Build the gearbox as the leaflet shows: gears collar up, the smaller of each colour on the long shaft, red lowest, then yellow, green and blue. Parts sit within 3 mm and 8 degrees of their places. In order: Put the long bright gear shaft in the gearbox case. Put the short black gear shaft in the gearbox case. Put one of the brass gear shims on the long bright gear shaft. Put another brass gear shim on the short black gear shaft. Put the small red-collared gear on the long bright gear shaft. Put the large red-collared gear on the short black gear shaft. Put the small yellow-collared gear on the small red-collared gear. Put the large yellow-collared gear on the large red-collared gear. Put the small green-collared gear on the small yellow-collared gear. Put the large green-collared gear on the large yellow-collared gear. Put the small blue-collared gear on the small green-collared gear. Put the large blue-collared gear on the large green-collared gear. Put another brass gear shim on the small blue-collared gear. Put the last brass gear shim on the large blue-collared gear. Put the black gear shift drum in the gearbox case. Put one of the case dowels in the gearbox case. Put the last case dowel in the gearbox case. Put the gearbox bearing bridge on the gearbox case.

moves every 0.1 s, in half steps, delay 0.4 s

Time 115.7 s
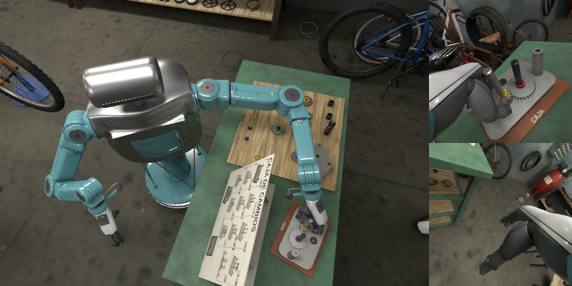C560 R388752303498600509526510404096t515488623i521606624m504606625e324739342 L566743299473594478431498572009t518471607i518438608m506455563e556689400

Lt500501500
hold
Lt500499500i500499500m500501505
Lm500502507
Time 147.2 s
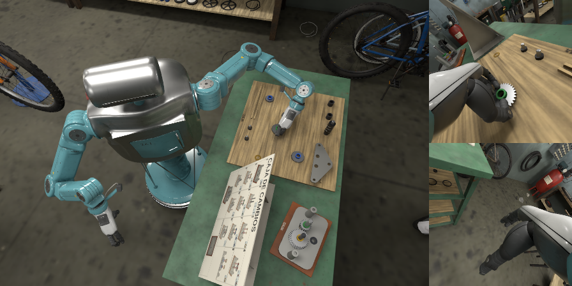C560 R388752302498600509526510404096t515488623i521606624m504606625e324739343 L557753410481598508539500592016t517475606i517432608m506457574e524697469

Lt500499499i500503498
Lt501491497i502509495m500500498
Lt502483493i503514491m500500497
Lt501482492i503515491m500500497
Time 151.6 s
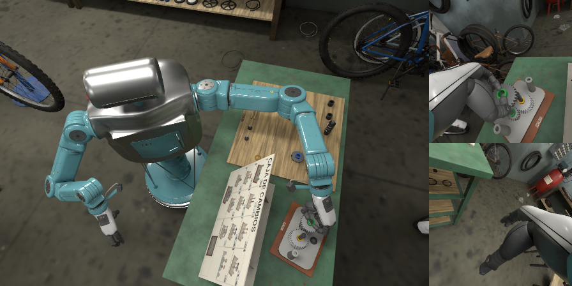C560 R388752302498600509526510404096t515488623i521606624m504606625e324739342 L562712293481598490445497583008t518470607i519438609m507456563e554680392

hold
hold
L494520503
L489542504
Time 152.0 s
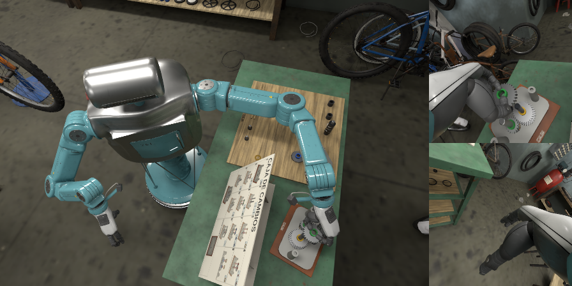C560 R388752302498600509526510404096t515488623i521606624m504606625e324739342 L563712287482598489440498580008t518470607i519438609m507456563e552679384

L487554504
L487554504
L490546504
L496532503
L500516500
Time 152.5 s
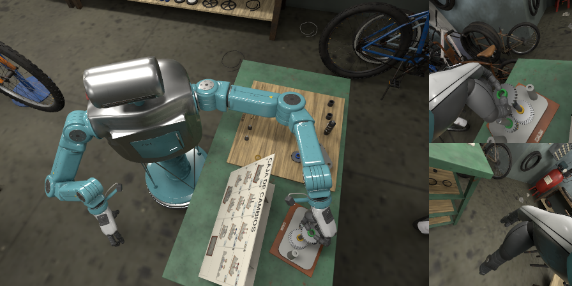C560 R388752302498600509526510404096t515488623i521606624m504606625e324739342 L562717288482598489441498580008t518470607i519438609m507456563e553681385

hold
hold
hold
L500514500e500498500
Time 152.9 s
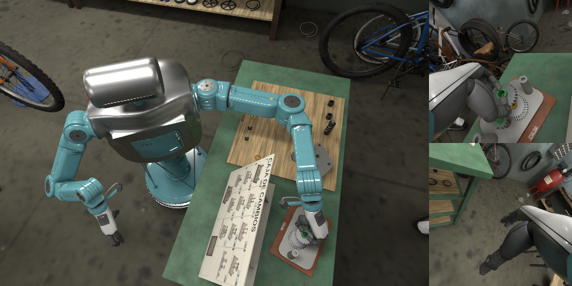C560 R388752302498600509526510404096t515488623i521606624m504606625e324739342 L560726288482598489441498580008t518470607i519438609m507456563e553684386

L498530500e500502500
L498542500
L500544500
L500536500
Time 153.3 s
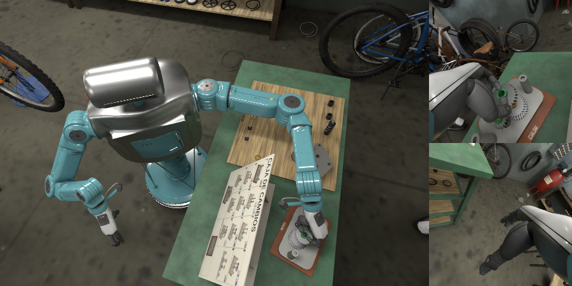C560 R388752302498600509526510404096t515488623i521606624m504606625e324739342 L560727288482598489441498580008t518470607i519438609m507456563e553684386

L500526500
hold
L500504500
hold
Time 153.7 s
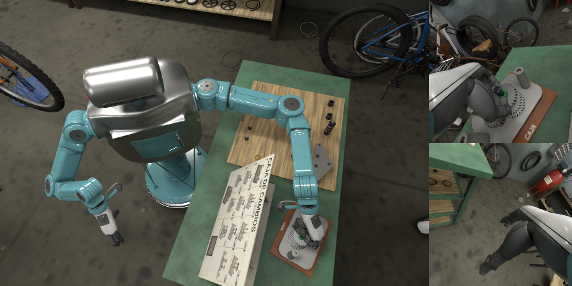C560 R388752302498600509526510404096t515488623i521606624m504606625e324739342 L560736288482598489441498580008t518470607i519438609m507456563e553686386

hold
Lt500490495i501510495
Lt500501500i500501500
Li500499500
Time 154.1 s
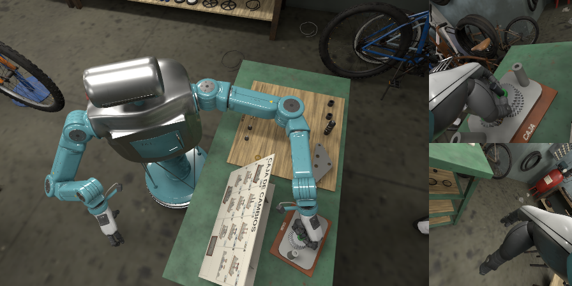C560 R388752302498600509526510404096t515488623i521606624m504606625e324739342 L560739288482598489440498580008t518470607i519438609m507456563e553687386

Lt500502500i500498500
Lt500502500i500498500
Lt500503500i500497500
Lt499505500i499495499m500501504
Lt499502499m500501507
Lm500501507
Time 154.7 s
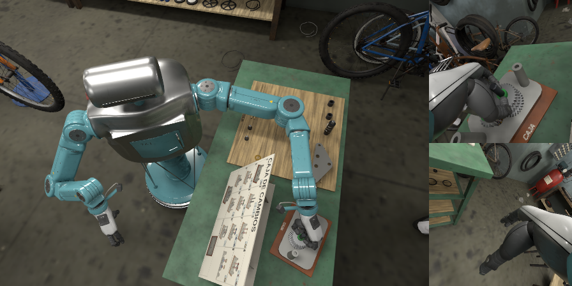C560 R388752302498600509526510404096t515488623i521606624m504606625e324739342 L560739288482598489441498580011t518472607i518437609m507456563e553687386

Lt500499499m500500506
Lm500500504
Lt500499500
L500490500m500500502
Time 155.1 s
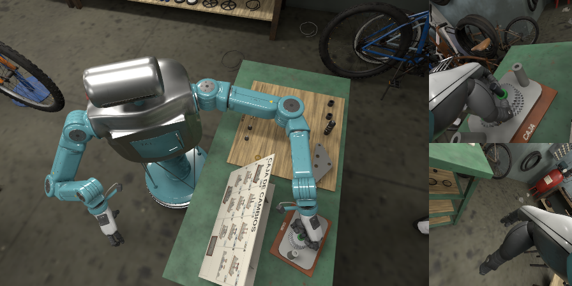C560 R388752302498600509526510404096t515488623i521606624m504606625e324739342 L560739288482598489441498580016t517476607i517432608m507457568e553687386

L500472500i500501500
L500450502
L500430502
L500416514500504500500t500501500i500498500
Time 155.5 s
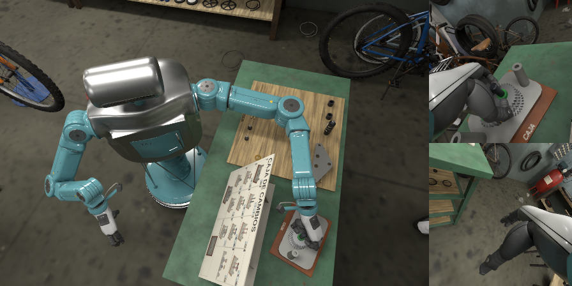C560 R388752302498600509526510404096t515488623i521606624m504606625e324739342 L560739288482598489440498580015t517475606i517431608m507457573e553687386

L498412535500512500500
L499424563500518500500
L497450588500522500500t500501500e514488581
L495476602500522502500e511498600
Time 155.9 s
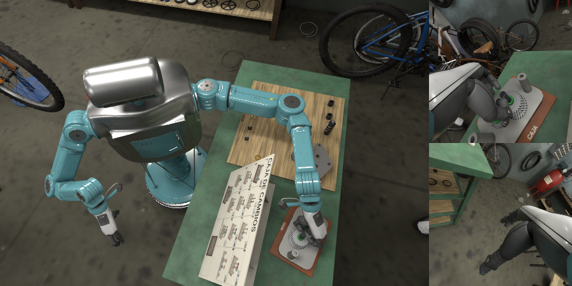C560 R388752302498600509526510404096t515488623i521606624m504606625e324739342 L560727288482598489441498581015t517474607i517432608m507457574e553685386

L496496608500522502500
L497510610502522502500
L497518610502522502500
L494522609500522502500
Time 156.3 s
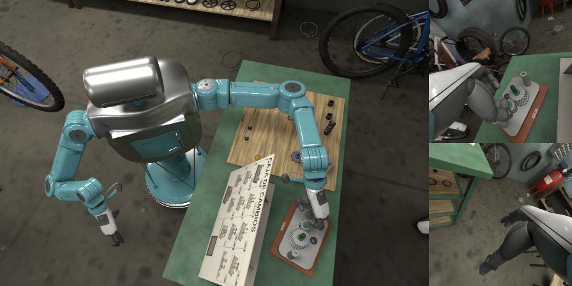C560 R388752302498600509526510404096t515488623i521606624m504606625e324739343 L559713303482598491452499588017t517475607i517430608m507457574e556681398

L494522609500522500500
L496522608500522500500e468514597
L496520608500522502500e463520590
L496522608500522502500e456522587
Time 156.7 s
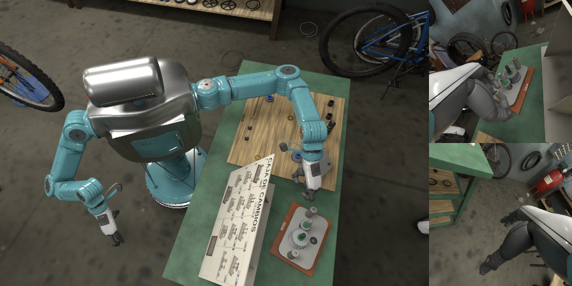C560 R388752302498600509526510404096t515488623i521606624m504606625e324739343 L559715327480598494466499594017t517476607i517430608m507457574e555683420

L495522611502522502500e453520579
L495522611502522502500e449520572
L496522608500522502500e446520566
L496522608500524502500e445518560
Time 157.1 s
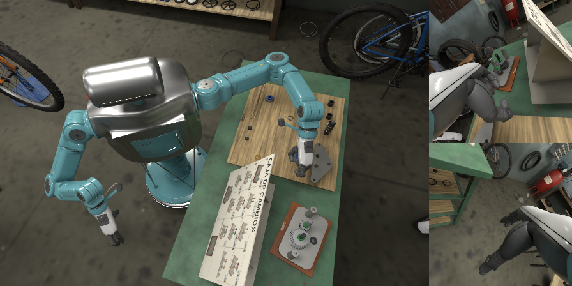C560 R388752302498600509526510404096t515488623i521606624m504606625e324739343 L558719350480598496482500598017t517476607i517430608m507457574e549686441

L497522610502522500500e446520552
L497522610502522500500e447520546
L496522608500522502500e448520539
L496522608500522502500
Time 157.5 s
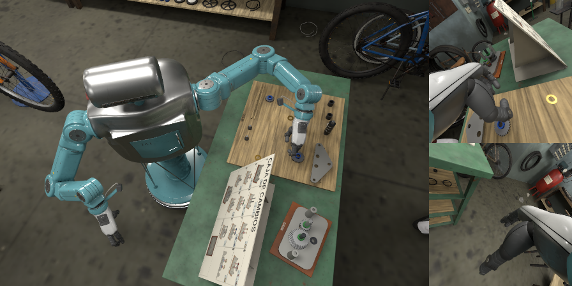C560 R388752302498600509526510404096t515488623i521606624m504606625e324739343 L557724373479598499497500600017t517476607i517430608m507457574e538691457

L497522610502522502500
L497520610502522500500
L497520610502522500500
L497522610502522502500
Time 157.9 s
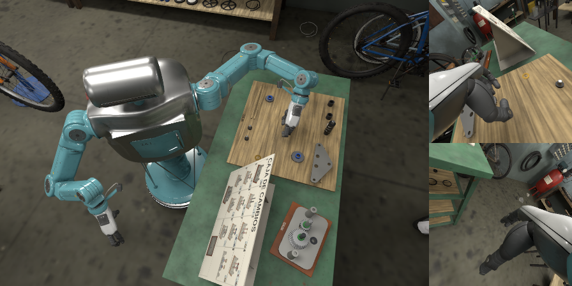C560 R388752303498600509526510404096t515488623i521606624m504606625e324739343 L556728396480598502514500599017t517476607i517430608m507457574e526695468

L497522610502522502500e474478517
L498522604502520500500e475452519
L498520592502518500500e486426513
L498520584502516500500e495414505
